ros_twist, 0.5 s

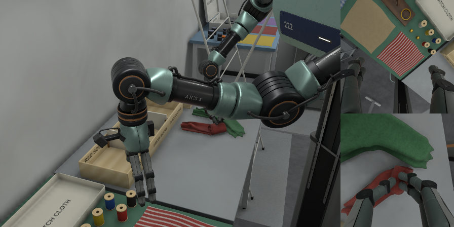R 128 -447 50, -12 20 -97, -41 88 23, 4, tips 0 -11 145, 12 10 146, -12 10 147. L 613 96 312, 0 0 -100, 0 -100 0, 126, tips 0 75 145, 12 -74 147, -12 -74 147. Base. Camera 733 662 800, -29 -82 -50, -94 34 -1

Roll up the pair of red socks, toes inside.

right_twist: {linear: {x: 0.003, y: -0.003, z: -0.006}, angular: {x: 0.56, y: 0.24, z: -0.03}}
right_gripper: {position: 0.007}
right_thumb: {thumb_x: 0.000, thumb_y: -0.003, thumb_z: 0.000}
right_index: {index_x: 0.000, index_y: 0.002, index_z: 0.000}
right_middle: {middle_x: 0.000, middle_y: 0.002, middle_z: 0.000}
left_twist: {linear: {x: 0.000, y: 0.000, z: 0.000}, angular: {x: 0.00, y: 0.00, z: 0.00}}
left_gripper: {position: 0.126}
left_thumb: {thumb_x: 0.000, thumb_y: 0.000, thumb_z: 0.000}
left_index: {index_x: 0.000, index_y: 0.000, index_z: 0.000}
left_middle: {middle_x: 0.000, middle_y: 0.000, middle_z: 0.000}
cmd_vel: {linear: {x: 0.000, y: 0.000}, angular: {z: 0.000}}
